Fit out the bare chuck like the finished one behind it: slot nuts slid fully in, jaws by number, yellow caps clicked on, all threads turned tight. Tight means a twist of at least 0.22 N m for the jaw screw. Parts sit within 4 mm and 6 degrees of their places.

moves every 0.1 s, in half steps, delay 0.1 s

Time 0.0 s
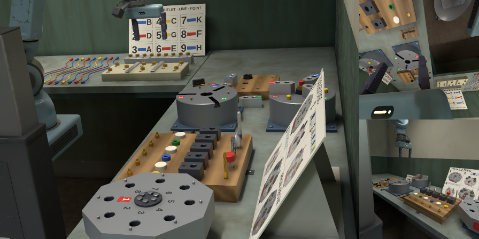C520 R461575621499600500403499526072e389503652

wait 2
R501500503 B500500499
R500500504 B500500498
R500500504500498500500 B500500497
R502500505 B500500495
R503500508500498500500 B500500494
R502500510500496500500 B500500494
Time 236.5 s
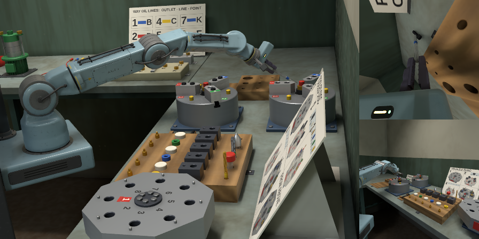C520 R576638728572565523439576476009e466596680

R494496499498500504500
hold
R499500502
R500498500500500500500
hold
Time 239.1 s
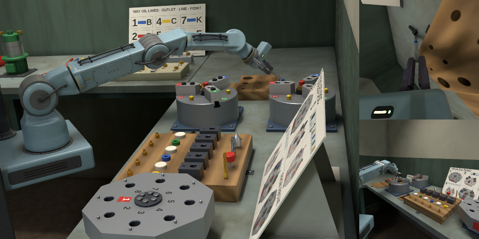C520 R573640729567570524436571471009e466596681

R499496479498502504500
R500498478
R500500478500504500500
R503498477
R504498478500502500500
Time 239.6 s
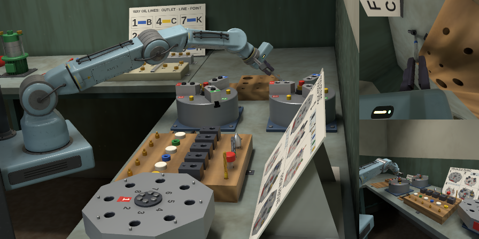C520 R573639723566572522434570472009e467591677

R506500479500502500500
R506500483501504498500
R507500486
R505500489
R504500491
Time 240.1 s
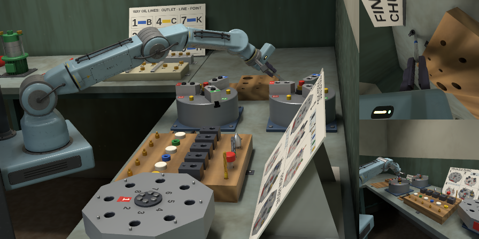C520 R575639718567571521433570474009e467590674

R504498493500502500500
R506500492
R506500492
R506500492
R504500493500502500500
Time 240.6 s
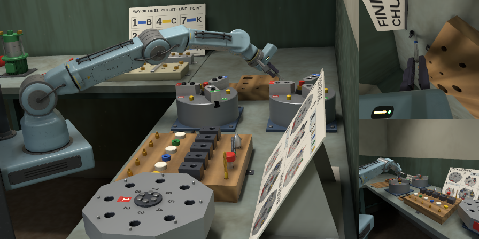C520 R576639716567571520433570475009e468591673

R503500495
R501494498
R500488500
R501482503
R504480502501500498500
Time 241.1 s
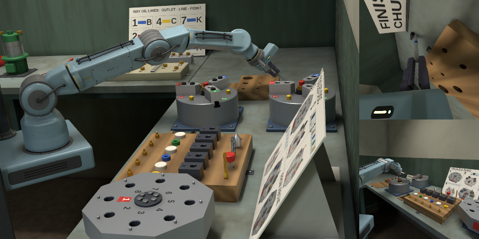C520 R577638715567572520433570475009e468591673

R510490498500498496500
R517496493501498494500
R517500493
R514498494502500496500
hold
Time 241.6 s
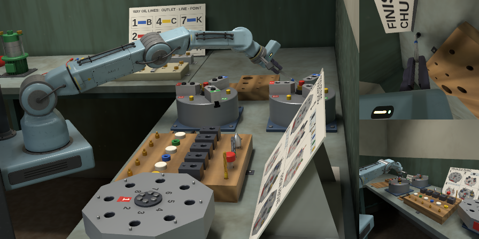C520 R580635714569569521435572475009e469595673

hold
hold
R500500500
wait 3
R503500499501492498500
R504502500502484496500
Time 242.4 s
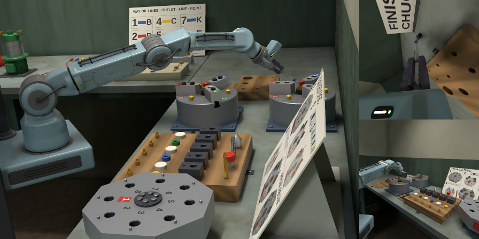C520 R580635713570569521436573475009e469596673

R508504497502482496500
R507506499502480496500
R505508498501486498500
R504506497501494498500
R499506502
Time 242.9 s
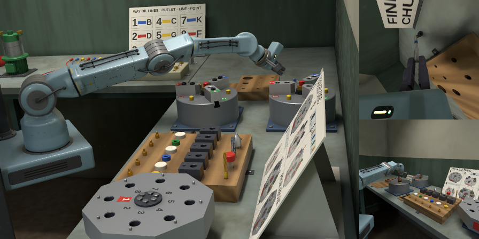C520 R582637713567567533442575467009e471600669

R499506497
R497502496
R498498495499500502500
R494496490497502505500
R491496487497502505500
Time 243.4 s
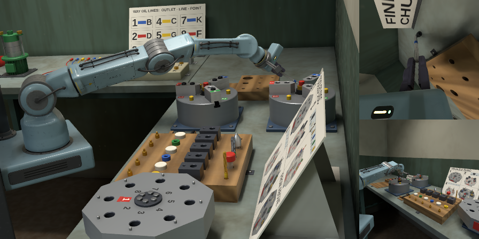C520 R582638712567567533442574466009e471599668

R488494483496504507500
R487492480496504509500
R487492482495502511500
R487492478495502511500
R487494478495504511500
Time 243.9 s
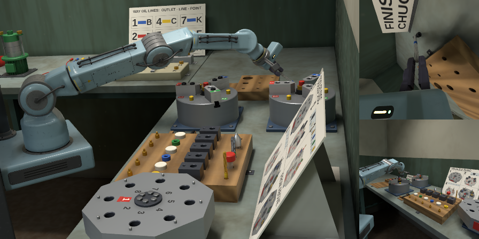C520 R579636708562573528436569466009e470593665

R487494478495504511500
R489496481496504509500
R490496484496502507500
R492496489497502505500
R496498494
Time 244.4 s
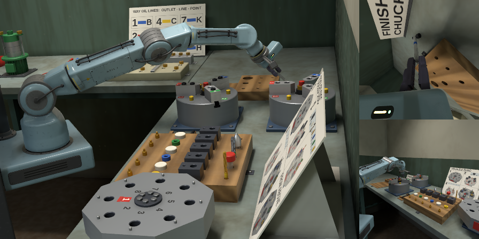C520 R575634702556579523429561465009e469588663

R498500499499500502500
hold
hold
R500500500
hold
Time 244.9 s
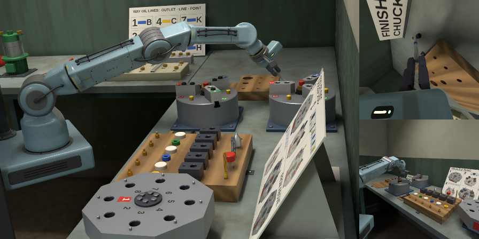C520 R575634702556580523428560465009e469588663

hold
hold
R496500498
R496500496
R491498491
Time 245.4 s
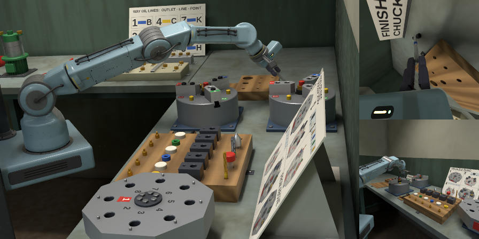C520 R574634701556580523428560465009e469587662

R487498489499502502500
R481498484
R479498480499502502500
R477498475
R476498477499502502500
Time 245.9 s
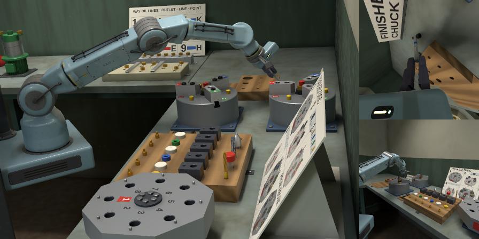C520 R570634697555581522427559466009e467579658

R476498477499502502500
R477498479
R477500479499502502500
R476498477
R475498479500502504500
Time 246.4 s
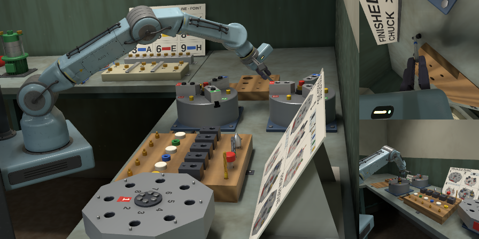C520 R564633691554581520426558466009e463569652

R476498477
R477500479499502502500
R478498482
R483498485499502502500
R486500484
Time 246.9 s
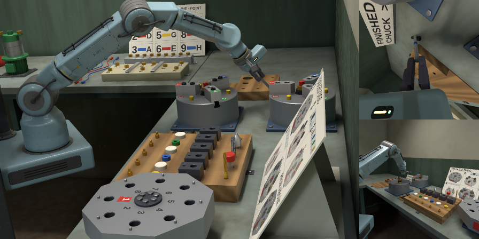C520 R557633685553583519424556468009e459561648

R489500490
R496498496
R498494499
R502488501
R501476503
